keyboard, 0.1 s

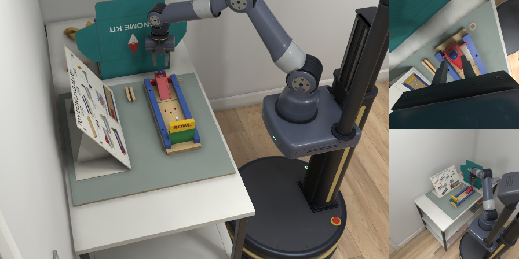R -103 1269 1546, 0 100 0, 100 0 1, 34. Base. Camera 1409, 2 73 68, 100 -2 0

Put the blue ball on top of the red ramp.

> d12 r17 s3
